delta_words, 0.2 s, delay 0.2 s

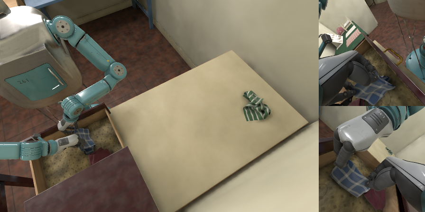R -438 869 241, 9 100 5, 87 -10 48, 0, tips 15 35 125, 19 49 125, 4 49 125. L -486 870 327, 8 100 5, 87 -10 48, 0, tips 15 -36 124, 22 -50 125, 4 -52 124. Base. Camera 1005, -3 89 46, 100 3 0

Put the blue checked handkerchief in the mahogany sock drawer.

R left 60 down 40 near 34 tipaway 2 tipright 4t502520493i500488495m500494497 L left 60 down 39 near 33 tipaway 2 tipright 4t502485495i499510496m501503498 B500500500
